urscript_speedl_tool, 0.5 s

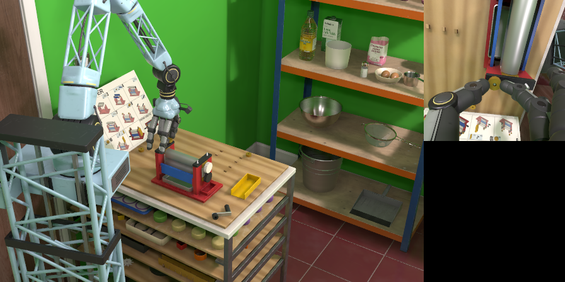R -171 1160 1993, 0 100 0, -47 0 -88, 17, tips 0 -20 175, 30 98 175, 0 20 178, -30 94 176. Base. Camera 1347, 0 51 86, 100 0 0

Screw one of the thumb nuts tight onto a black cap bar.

speedl(in_tool([0.001, 0.001, -0.004, 0.01, 0.00, -0.33]), a=5)
rq_move(224)
set_thumb([0.000, -0.020, 0.007])
set_index([0.000, 0.000, 0.000])
set_middle([0.000, 0.035, 0.013])
set_ring([0.000, 0.000, 0.000])
set_base([0.000, 0.000, 0.000])
